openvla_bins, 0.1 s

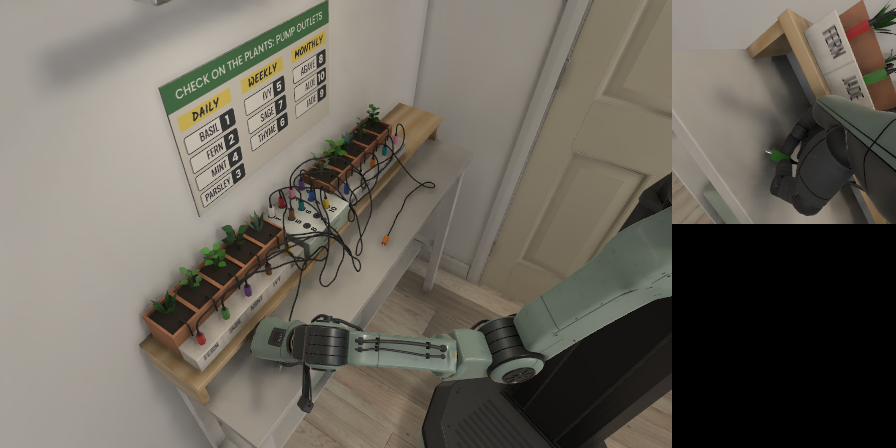R -114 283 941, 11 42 90, -94 -24 23, 0, tips 22 41 127, 25 67 129, 8 52 86, -13 48 76. Base. Camera 884, 0 -70 -72

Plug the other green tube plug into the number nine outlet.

128 126 126 128 128 128 0 128 128 128 128 128 128 128 128 127 128 128 128 128 128 128
